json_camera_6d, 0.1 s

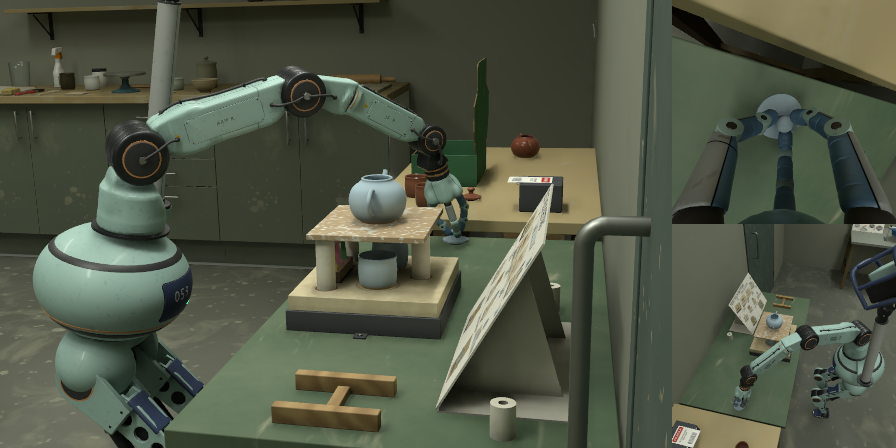R 294 13 2303, 32 86 39, 85 -8 -51, 19, tips 0 -16 148, 15 8 147, -15 11 148. Base. Camera 1362, -3 -97 -24
{"arm": {"position": [0.294, 0.013, 2.303], "rotation": [0.412, -0.499, 0.762, 0.855, -0.078, -0.513], "gripper": 0.019, "thumb": [0.000, -0.016, 0.148], "index": [0.015, 0.008, 0.147], "middle": [-0.015, 0.011, 0.148]}, "base": [0.000, 0.000, 0.000]}

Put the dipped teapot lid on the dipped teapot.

{"arm": {"position": [0.295, 0.017, 2.305], "rotation": [0.411, -0.500, 0.762, 0.855, -0.077, -0.512], "gripper": 0.001, "thumb": [0.000, -0.005, 0.142], "index": [0.003, 0.002, 0.141], "middle": [-0.004, 0.002, 0.141]}, "base": [0.000, 0.000, 0.000]}
